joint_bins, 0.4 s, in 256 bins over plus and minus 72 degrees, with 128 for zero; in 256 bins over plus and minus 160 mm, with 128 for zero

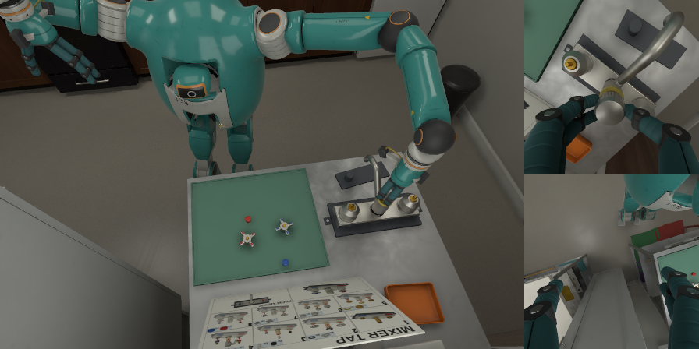R joints 120 86 -66 117 131 -110 -24, 289 -247 389, 0 0 -100, 0 100 0, 126, tips 0 -75 146, 12 74 147, -12 74 147. L joints 78 102 -80 80 -72 81 135, 392 597 157, 3 -1 -100, -77 64 -3, 30, tips 0 23 144, 12 -24 147, -12 -24 146. Torso joints 486. Base. Camera 795 306 877, -50 -7 -86, -13 99 -1

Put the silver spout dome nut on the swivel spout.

128 128 128 128 128 128 128 255 128 128 128 128 128 128 128 128 128 127 128 127 130 127 125 166 30 128 128 128 128 128 128 128 128 128 128 128 128 128
